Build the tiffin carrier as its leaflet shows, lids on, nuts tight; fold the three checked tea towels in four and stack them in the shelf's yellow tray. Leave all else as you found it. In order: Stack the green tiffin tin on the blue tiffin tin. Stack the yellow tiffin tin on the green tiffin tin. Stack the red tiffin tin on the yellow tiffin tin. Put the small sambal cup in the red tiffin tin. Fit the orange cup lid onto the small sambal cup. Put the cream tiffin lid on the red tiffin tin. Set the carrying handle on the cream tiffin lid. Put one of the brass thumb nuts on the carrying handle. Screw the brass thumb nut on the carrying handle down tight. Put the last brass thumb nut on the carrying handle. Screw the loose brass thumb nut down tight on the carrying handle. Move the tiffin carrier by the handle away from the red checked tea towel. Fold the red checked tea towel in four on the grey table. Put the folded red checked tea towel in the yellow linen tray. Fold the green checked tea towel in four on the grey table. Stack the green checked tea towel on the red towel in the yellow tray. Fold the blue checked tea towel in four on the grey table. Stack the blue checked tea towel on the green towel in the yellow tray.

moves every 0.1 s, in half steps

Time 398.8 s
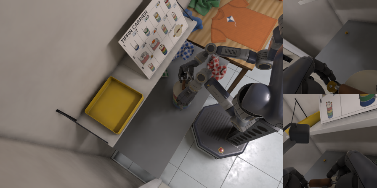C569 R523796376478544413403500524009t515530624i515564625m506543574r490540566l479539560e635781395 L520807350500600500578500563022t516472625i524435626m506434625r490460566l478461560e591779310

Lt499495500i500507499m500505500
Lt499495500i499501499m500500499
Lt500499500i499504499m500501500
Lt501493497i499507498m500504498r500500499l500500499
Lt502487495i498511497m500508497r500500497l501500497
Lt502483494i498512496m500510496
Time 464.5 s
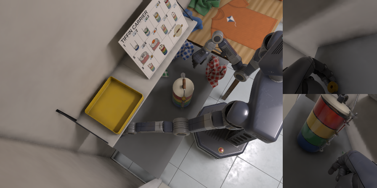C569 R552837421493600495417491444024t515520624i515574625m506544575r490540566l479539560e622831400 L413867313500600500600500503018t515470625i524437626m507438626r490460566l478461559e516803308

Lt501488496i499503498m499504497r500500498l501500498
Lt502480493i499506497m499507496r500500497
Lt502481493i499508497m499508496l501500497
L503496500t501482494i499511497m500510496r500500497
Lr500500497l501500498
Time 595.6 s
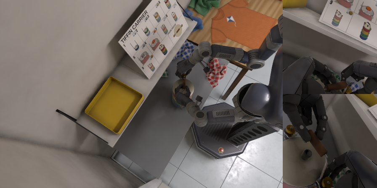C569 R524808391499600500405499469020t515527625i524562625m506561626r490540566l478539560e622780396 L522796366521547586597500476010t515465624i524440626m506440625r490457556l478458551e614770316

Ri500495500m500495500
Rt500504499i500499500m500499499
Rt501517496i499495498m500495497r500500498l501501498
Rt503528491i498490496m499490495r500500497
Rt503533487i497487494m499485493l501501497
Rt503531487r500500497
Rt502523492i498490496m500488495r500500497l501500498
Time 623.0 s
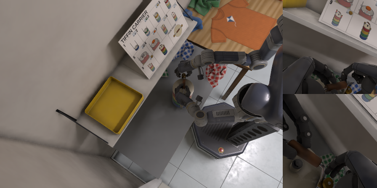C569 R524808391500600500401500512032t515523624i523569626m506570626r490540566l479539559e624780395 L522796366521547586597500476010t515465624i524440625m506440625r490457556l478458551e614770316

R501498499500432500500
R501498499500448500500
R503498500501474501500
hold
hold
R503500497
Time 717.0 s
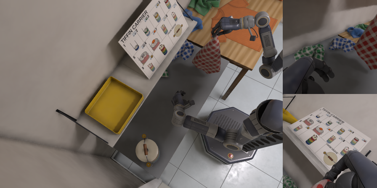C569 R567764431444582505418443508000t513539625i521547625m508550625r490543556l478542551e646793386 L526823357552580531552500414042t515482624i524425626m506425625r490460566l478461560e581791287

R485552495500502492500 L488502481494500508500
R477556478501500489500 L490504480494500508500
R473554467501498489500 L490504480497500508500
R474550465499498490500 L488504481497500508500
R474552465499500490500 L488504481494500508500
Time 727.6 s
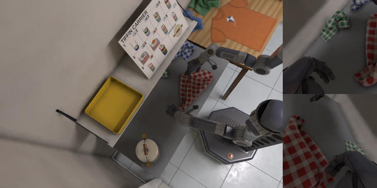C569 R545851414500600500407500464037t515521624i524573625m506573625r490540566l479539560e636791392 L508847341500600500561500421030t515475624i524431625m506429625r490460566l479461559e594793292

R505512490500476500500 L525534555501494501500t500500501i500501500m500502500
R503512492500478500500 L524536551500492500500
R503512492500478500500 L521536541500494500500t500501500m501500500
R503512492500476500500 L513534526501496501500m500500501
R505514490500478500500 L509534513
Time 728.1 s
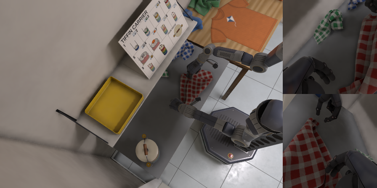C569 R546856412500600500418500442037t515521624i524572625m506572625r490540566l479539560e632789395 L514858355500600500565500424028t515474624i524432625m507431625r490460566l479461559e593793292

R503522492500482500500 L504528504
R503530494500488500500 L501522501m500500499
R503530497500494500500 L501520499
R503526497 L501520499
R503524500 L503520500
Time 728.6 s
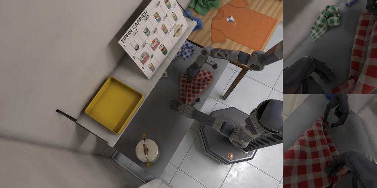C569 R546863410501600500425500434037t515521624i524572625m506572625r490540566l479539560e628787398 L514865356500600500566500425028t515475624i524432625m506431625r490460566l479461559e591793291

R503520500 L503516500
R501512499 L501508499
hold
hold
hold
Rt500504500i500496500m500495500 Lt500496500i500505500m500504500
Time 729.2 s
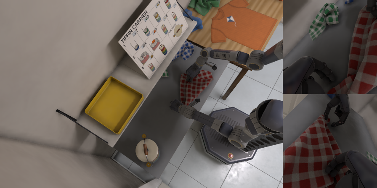C569 R546866410500600500424500434037t515521624i524572625m506572625r490540566l479539560e627787398 L514867356500600500566500425028t515474624i524432625m506431625r490460566l479461559e589793291

hold
Ri500496500m500495500 Li500506500m500504500
Rt500503500i500496500m500495500 Lt500496500i500506500m500504500
Rt500503500i500496500m500495500 Li500506500m500504500
Ri500496500m500495500 Lt500497500i500506499m500504500
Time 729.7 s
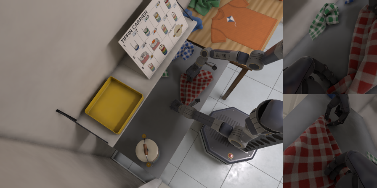C569 R546866410500600500424500434025t515526624i524566625m506565625r490540566l479539560e627787398 L514867356500600500566500425016t515470624i524440626m506437625r490460566l479461559e589793291

Rt500503500i500496500m500495500 Lt500496500i500506499m500504500
Rt500503500i500496500m500495500 Li500505500m500504500
Rt500503500i500496500m500495500 Lt500496500m500504500
Rt500504500i500495500m500495500 Lt500496500i500504500m500504500
Rt500504500i500495500m500495500 Lt500496500i500505499m500504500
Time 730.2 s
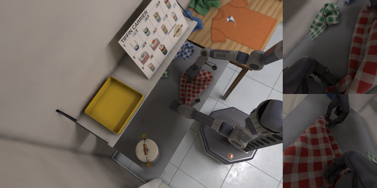C569 R546866410500600500424500434014t515530624i524560625m506557625r490540566l479539560e627787398 L514867356500600500566500425005t515465624i524447625m506443625r490460566l479461559e589793291

Rt500504500i500495500m500495500 Lt500496500i500505499m500504500
Rt500504500i500495500m500495500 Lt500495500i500504499m500504500
Rt500504500i500495500m500495500 Lm500505500
Rt500504500i500495500m500495500 Lt500494499m500505500
Rt500504501i500495500m500495500 Lt500498499m500505500
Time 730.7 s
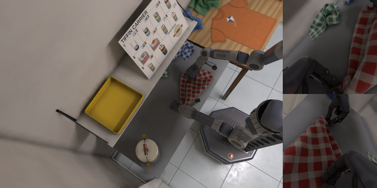C569 R546866410500600500424500434000t515536624i524553626m506550626r490540566l479539560e627787398 L514867356500600500566500425000t515463625i525450625m506449626r490460566l479461559e589793291

Rt500504500i500495499 Lt500492498i498502500m500502499
Rt500505500i499495499 Lt501484495i497506498m499505496r500500498l500500498
Rt499506500 Lt502476491i496509496m499508494r500500497
Rt499506500 Lt502476490i496511495m499510494l501500497
Rt500508499 Lr500500497
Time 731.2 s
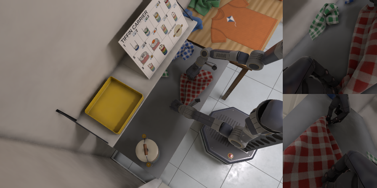C569 R546866410500600500424500434000t515539626i524547625m506548626r490540566l479539560e627787398 L514867356500600500566500425000t515460624i523450625m507450625r490460563l479461557e589793291

Rt500507498m500498498 Lr500500497l501499498
Rt501512495i499495498m499494496r500500499l500500499 Lm498509495l500500498
Rt502519492i497492496m499491494r500500497l500500497 Lr500500497l500500498
Rt503525489i496489495m498488493 Ll500500498
Rm498489494r500500497l501500497 Lr500499497l500499498
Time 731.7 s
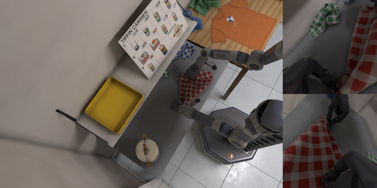C569 R546866410500600500424500434000t515541625i523545624m508547625r490540564l479539558e627787398 L514867356500600500566500425000t514459624i523450625m507450625r490460559l479460554e590793291

Rr500500497l501501498 Ll500499498
Rt500502499i500506501m499504500r500500497l500500498 Lr500499498l500499498
Rt500511496i497498499m498495497r500501498l500501498 Lr500499498
Rt501517494i496493497m498491496r500501498 Lr500499499l500499499
Rt502523490i495488495m498487494r500501498l500501498 Lr500499499
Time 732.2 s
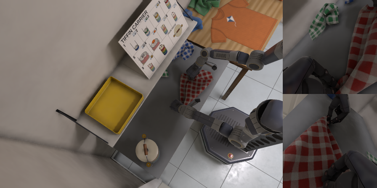C569 R546866410500600500424500434000t515542624i524549625m506548625r490541560l479541554e627787398 L514867356500600500566500425000t514459624i523450625m507450625r490459556l478459551e590793291

Ri496488495r500501498l500501498 Lr500498499
Rr500501498
Rr500501498l500501498
Rt500499500i501503501m499504500r500500501l500499501
Rm499505500r500499504l501498503
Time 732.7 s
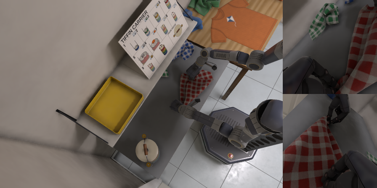C569 R546866410500600500424500434000t515542624i524548625m507547626r490542557l478542552e627787398 L514867356500600500566500425000t514459624i523450625m507450625r490457556l478458551e590793291

Rr500499506l501498505
Rt501512495i498492497m499492497r500500503l501499503
Rt502520492i496487495m499488495r499501499l500501500
Rt502522490i496487494m499487494l500500498
Rt502520491r500500497l500500498
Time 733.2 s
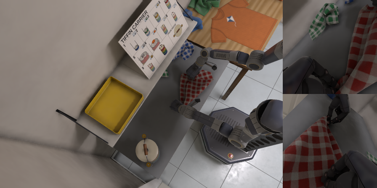C569 R546866410500600500424500434000t515545623i525548625m504546624r490542561l479540555e627787398 L514867356500600500566500425000t514459624i523450625m507450625r490457556l478458551e590793291

Rt502519492i495489495r500501497l500501498
Ri494490496l500501498
Rt498497501i497503501m499506502r500500501l501500500
Rt497496501i497503501r500499504l501499503
Rt498501499i497496498m499499500
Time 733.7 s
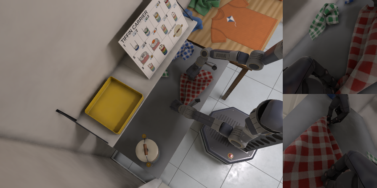C569 R546866410500600500424500434000t516544624i525551626m506548625r490541560l479540554e627787398 L514867356500600500566500425000t514459624i523450625m507450625r490457556l478458551e590793291

Rt500510496i497491497m499494498
Rt501518493i496486495m499490496r500500498l500500499
Rt501520492i495487495m499490495l500500498
Rr500500497
Rr500501497l500501498
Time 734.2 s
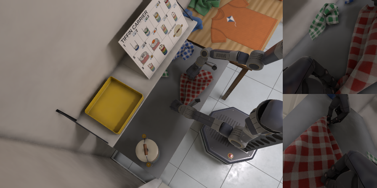C569 R546866410500600500424500434000t516546624i525548625m505544624r490541560l479540554e627787398 L514867356500600500566500425000t514459624i523450625m507450625r490457556l478458551e590793291

Rt499496500i499503500m500507501r500501498
Rt501513494i496491496m500495496r500501500
Rt502519491i495487494m499492495r499500500
Rt501518492r500501499l500501499
Rr500501498l500501498
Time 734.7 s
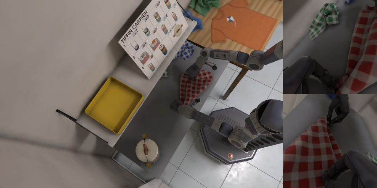C569 R546866410500600500424500434000t517546623i525551626m507544624r490543557l478542552e627787398 L514867356500600500566500425000t514459624i523450625m507450625r490457556l478458551e590793291

Rt500519492r500501498
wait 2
Rr500500499
Ri495486494
hold
R500496497t500516493i496488495m498494497r500500501
R497494494t499505497i498496498m499502499r500498503l500500502
R496492493t498494500i500504500m500510501r500499505l501498504
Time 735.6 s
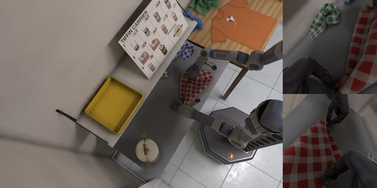C569 R546865410500600500424500434000t516546623i525551626m506545624r490542558l478542552e627787398 L514867356500600500566500425000t514459624i523450625m507450625r490457556l478458551e590793291

R495490491t498480501i499516500m500520502r500498505l501497507
R495492491t498488501i500507500m500513502r500499504
R496498490t498483501i500512500m500516502r500500502
R496500493t500490500i500509500m500510500r500500502l500500502
R496504493r500500502
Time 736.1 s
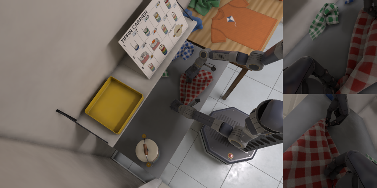C569 R544865408500600500424500434026t515526624i525568626m506567625r490541563l479539559e626787397 L514867356500600500566500425000t514459624i523450625m507450625r490457556l478458551e590793291

R497506494i499503500r500500502
R500506497r500500502
R501506499
R503506500
R503504500
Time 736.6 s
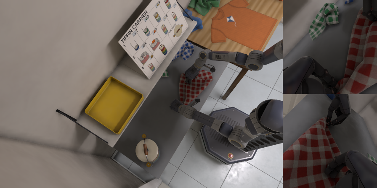C569 R543867407500600500425500434031t515524624i524569626m506570625r490541566l479539559e625786398 L514867356500600500566500425000t513458624i522451625m507449625r490457556l478458551e590793291

hold
Ri500500499
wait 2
R501500499i500501500
Rt501506499i500498500m500497499
Rt501513497i499494499m500493498r500500497l501501498
Rt502520495i499490498m500490497
Rt501517495i499491498m500492497r500500497l501500497
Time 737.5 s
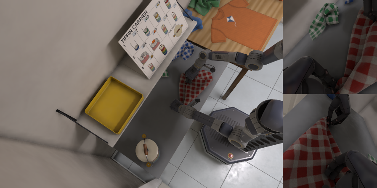C569 R543867407500600500424500434013t516535621i523564624m506563623r490541563l479540558e625786398 L514867356500600500566500425000t513458624i522451625m507449625r490457556l478458551e590793291

Ri499493498m500494498r500500497l500500498
Rt500506498i500495499m500495499r500500497l500500498
Rt500503500r500500497l500500498
Rt499489506i501503503m500502504r500500505l500499504
Rt499490506i501503503m500502504
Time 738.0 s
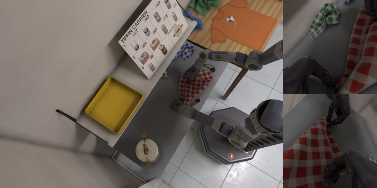C569 R543867407500600500424500434000t516544620i523557623m506557622r490540561l479539556e625786398 L514867356500600500566500425000t513458624i522451625m507449625r490457556l478458551e590793291

Rt499494504i501501502m500500503l500500504
Rt499501501i500497500m500496500
Rt500504500i500495500m500495500
Rt500504500m500495500
Rt500504500i500496500m500496500
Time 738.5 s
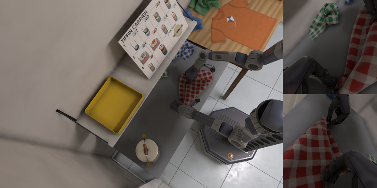C569 R543867407500600500424500434000t515540624i524555625m506554625r490541566l479539560e625786398 L514867356500600500566500425000t513458624i522451625m507449625r490457556l478458551e590793291

Rt500504500i500495500m500495500
Rt500504500i500495500m500495500
Rt500505500i500495499m500495500
Ri500495499
Rt500505498m500497498
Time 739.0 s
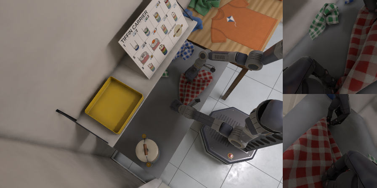C569 R543867407500600500424500434000t515542625i524550626m506548626r490541566l479539560e625786398 L514867356500600500566500425000t513458624i522451625m507449625r490457556l478458551e590793291

Rt501513494i497492497m499494496r500500498l500500498
Rt501515494m499494496
R501496499t501507497i499498499m500499498
R501494499t500499499i500503500m501505500r500500501l500500501
R503494500t500486500i500514500m501516501
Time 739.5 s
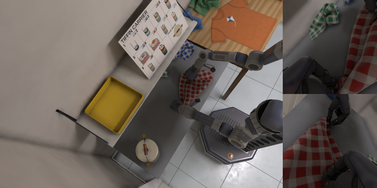C569 R544867407501600500424500434000t516544624i524551626m506550625r490541564l478539558e625786397 L514867356500600500566500425000t513458624i522451625m507449625r490457556l478458551e590793291

R503494500t499493501i500505500m500507501r500500502
R501494499t499487501i500511500m500512501
R501494499t500496500i500504500m500503500
R501498499t500489500i499511500m500511500
hold
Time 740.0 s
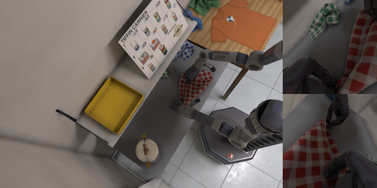C569 R544866407500600500424500434019t515530624i524564626m506564626r490541566l478539559e626787397 L514867356500600500566500425000t513458624i522451625m507449625r490457556l478458551e590793291

R501502499t500493500
R501504499
hold
R501502501
R503504500
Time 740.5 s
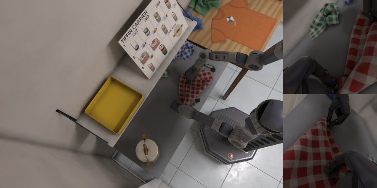C569 R544867407500600500425500434031t515524624i523570626m506570626r490541566l478539559e625786397 L514867356500600500566500425000t513458624i522451625m507449625r490457556l478458551e590793291

R503504500
Ri500501500
Rm500501500
hold
Ri501501499m500501499
Rt500505500i500494500m500495500
R501502499i500495500
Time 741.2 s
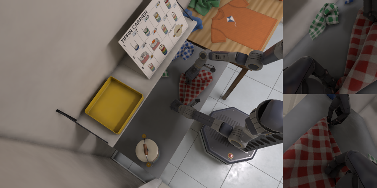C569 R544867407500600500424500435031t515524624i524570625m506570625r490541566l478539559e625786398 L514867356500600500566500425000t513458624i522451625m507449625r490457556l478458551e589793291

Rt500505500
Rt500505500i500494500m500495500
Rt500504500m500495500
Rt500504500i500495500m500495500
Rt500505500i500494500m500495500
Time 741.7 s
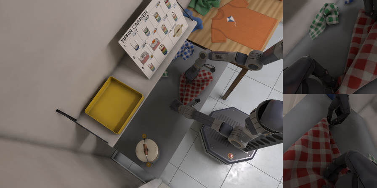C569 R543867407500600500424500435015t515531624i524561626m506562625r490541566l478539559e625786398 L514867356500600500566500425000t513458624i522451625m507449625r490457556l478458551e589793291

Ri500494500m500495500
Rt500505500i500494500m500495500
Rt500505500i500493500m500494500
Rt500506500i500493500m500494500
Rt500506500i500492499m500494500
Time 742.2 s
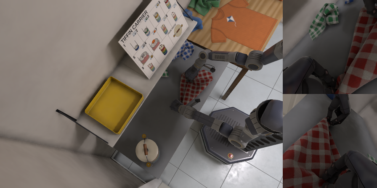C569 R543867407500600500424500435000t515538625i524553627m506553626r490541566l478539559e625786398 L514867356500600500566500425000t513458624i522451625m507449625r490457556l478458551e589793291

Rt500506500i499493498m500494500
Rt500508499m500493499
Rt501509497i498495498m500495497
Rt501518494i497491497m499491495r500500497l501500498
Rt502526490i496487495m498488493
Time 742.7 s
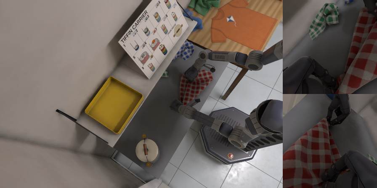C569 R543867407500600500424500435000t515538626i524550626m507552627r490541565l479539558e625786398 L514867356500600500566500425000t513458624i522451625m507449625r490457556l478458551e589793291

Rt503527489m498487493l501501497
Rr500500497
Rl500500498
R504506499r500500497l500500498
Rr500500497l500500498
Rl500501498
R506508497r499501497l500501498
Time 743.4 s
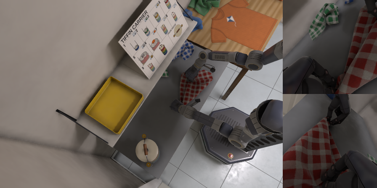C569 R543867407500600500424500435000t515539626i525548625m507552626r490541559l479541553e625786398 L514867356500600500566500425000t513458624i522451625m507449625r490457556l478458551e589793291

Rl500501498
Rl500501498
Rr500501498
hold
Rr500501499
Rr500501499
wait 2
R507498499500500500500 L500488500
R507486499500502500500 L499474499
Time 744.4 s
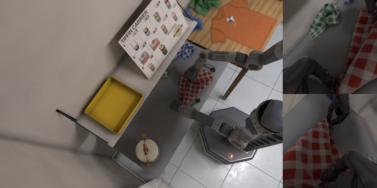C569 R544867407500600500424500435000t515539626i525548625m507552626r490543556l478542551e625787397 L514867356500600500566500425000t513458624i522451625m507449625r490457556l478458551e590793291

R507468499500506500500 L497462494
R508454500500508500500 L497452494
R508448500500508500500 L497448494
R506448500500508500500 L497448494
R506452500500508500500 L496450496
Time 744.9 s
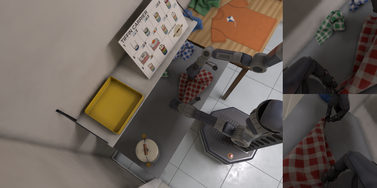C569 R545857407500600500421500439000t515539626i525548625m507552626r490543556l478542551e632789394 L513856355500600500566500425000t513458624i522451625m507449625r490457556l478458551e593793292

R504454502500508500500 L496454496
R504462502 L497462497
R504472502500504500500 L500472497
R504486499 L500484497
hold
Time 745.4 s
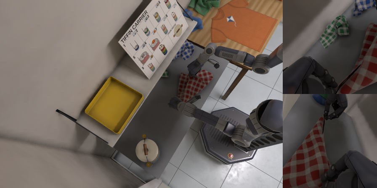C569 R546847408500600500417500444000t515539626i525548625m507552626r490543556l478542551e635790393 L512845354500600500566500425000t513458624i522451625m507449625r490457556l478458551e593793292

hold
hold
hold
hold
R503488497499502501500 L503488494501500501500
R506474492497502503500 L503474489
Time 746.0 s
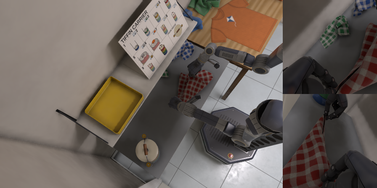C569 R546846407500600500417500444000t515539626i525548625m507552626r490543556l478542551e635790393 L512845353499600500566501425000t513458624i522451625m507449625r490457556l478458551e594793292

R508460485497504503500 L505460485503500503500
R507450481497506506500 L504450480504500504500
R508440476495508507500 L504440475507500505500
R510434475495508507500 L504434472507500505500
R513434475495508507500 L504432472505500506500
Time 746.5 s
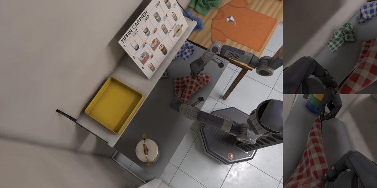C569 R547831402494600497414493449000t515539626i525548625m507552626r490543556l478542551e640792390 L512830348496600505566507425000t513458624i522451625m507449625r490457556l478458551e600793295

R513434475495508507500 L504434472505500506500
R511436474495508507500 L509436471507500505500
R514438471495508507500 L510438469508500506500
R516440470495508510500 L512440468508500506500
R519442470495510510500 L514442468507500505500
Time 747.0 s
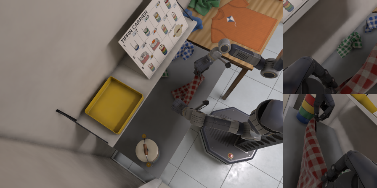C569 R550814394486599494411485457000t515539626i525548625m507552626r490543556l478542551e646793387 L514813340490599512565516426000t513458624i522452625m507449625r490457556l478458551e605792298

R521446470495510510500 L519444467507500507500
R523448469497508508500 L520448466507500507500
R524450467497508508500 L520450466508500506500
R524450467495508510500t502526489 L522452464508500506500
R524452467495508510500 L522452464508500506500e505498520
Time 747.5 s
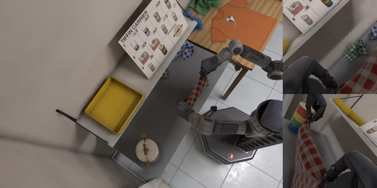C569 R555800386477597492410476465000t515539626i525548625m507552626r490543556l478542551e654793383 L518798331483597519564525427000t513458624i522451625m507449625r490457556l478458551e609792302

R524452467495508510500 L522452464507500507500
R524456470495508510500 L520456466507500507500
R523458471497508508500 L521460470507502505500
R517468477498506507500 L517468477506502503500
R512478484498504504500 L511476482503500503500
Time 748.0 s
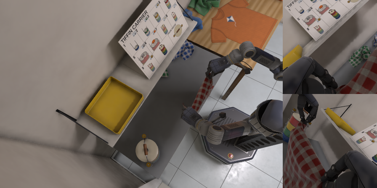C569 R561788378468594491410467473000t515539626i525548625m507552626r490543556l478542551e661793381 L523787323478594525562533429000t513458624i522451625m507449625r490457556l478458551e608791305

R507488493 L505488490
R503496497499500501500
hold
R503500500
hold
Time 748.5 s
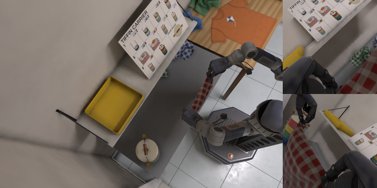C569 R561787377467594490410466474000t515539626i525548625m507552626r490543556l478542551e662793381 L524786322478594525562534429000t513458624i522451625m507449625r490457556l478458551e607792305

hold
hold
hold
hold
hold
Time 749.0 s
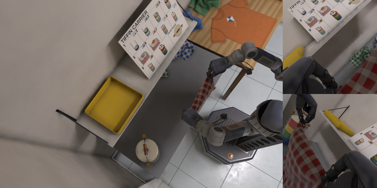C569 R561787377467594490410466474000t515539626i525548625m507552626r490543556l478542551e662793381 L524786322478594525562534429000t513458624i522451625m507449625r490457556l478458551e607792305

hold
hold
hold
hold
hold
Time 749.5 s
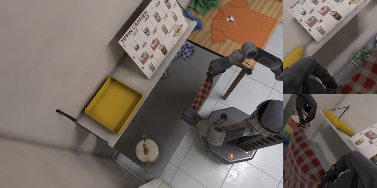C569 R561787377467594490410466474000t515539626i525548625m507552626r490543556l478542551e662793381 L524786322478594525562534429000t513458624i522451625m507449625r490457556l478458551e607792305

hold
hold
hold
hold
hold
